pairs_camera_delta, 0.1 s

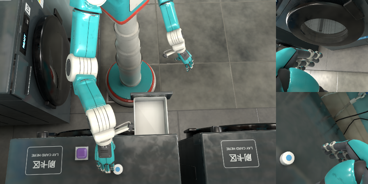R -77 183 651, 0 31 95, 4 95 -31, 63, tips 10 -8 81, 14 69 82, 3 70 83, -8 70 80, -19 69 68. L 203 -127 1040, -1 27 96, -73 -66 18, 63, tips 10 8 81, 14 -69 82, 3 -70 83, -8 -70 80, -19 -69 68. Camera 1775, 1 -27 -96

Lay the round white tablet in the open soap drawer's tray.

R: position x=+0 y=+5 z=+19 rotation rx=-0.1 ry=+0.1 rz=+0.0 thumb thumb_x=+0 thumb_y=+0 thumb_z=+0 | L: position x=+0 y=+6 z=+20 rotation rx=-0.1 ry=+0.0 rz=+0.0
